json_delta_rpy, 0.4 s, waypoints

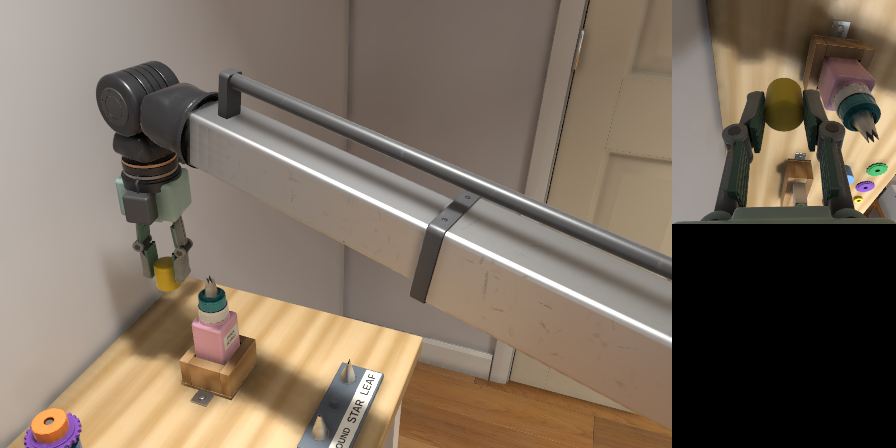R 990 -185 976, 0 0 -100, -98 -18 0, 30. Base. Camera 533 348 1449, 33 -79 -52, -92 -39 1

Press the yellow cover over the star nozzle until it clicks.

{"arm": {"position": {"x": -66.2, "y": 8.6, "z": 59.3}, "rotation": {"roll": 0.0, "pitch": 0.1, "yaw": 0.0}, "grip": 0.00}, "base": {"forward": -0.2, "left": 0.0, "turn_left": 0.0}}
